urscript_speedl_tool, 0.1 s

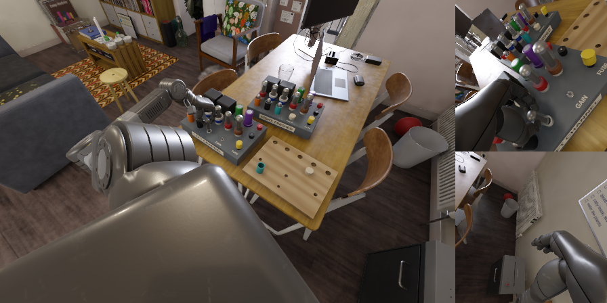R 597 115 33, 0 100 0, 85 0 53, 96, tips 15 -12 123, 21 106 124, 4 106 125, -13 107 122, -28 104 102. L -92 575 573, 0 100 0, -85 0 -53, 12, tips 16 -35 123, 24 -61 125, 7 -62 125, -10 -43 56, -22 -42 51. Base. Head 58 54. Camera 1451, 0 81 58, 100 0 0

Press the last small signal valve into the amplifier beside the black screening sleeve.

speedl(in_tool([0.000, 0.000, 0.000, 0.00, 0.00, 0.00]), a=5) # right
rq_move(0) # right
set_thumb([0.000, 0.000, 0.000]) # right
set_index([0.000, 0.000, 0.000]) # right
set_middle([0.000, 0.000, 0.000]) # right
set_ring([0.000, 0.000, 0.000]) # right
set_little([0.000, 0.000, 0.000]) # right
speedl(in_tool([0.000, 0.000, 0.000, 0.00, 0.00, 0.00]), a=5) # left
rq_move(255) # left
set_thumb([0.000, 0.000, 0.000]) # left
set_index([0.000, 0.000, 0.000]) # left
set_middle([0.000, 0.000, 0.000]) # left
set_ring([0.000, 0.000, 0.000]) # left
set_little([0.000, 0.000, 0.000]) # left
set_base([0.000, 0.000, 0.00])
set_head([0.00, 0.00])
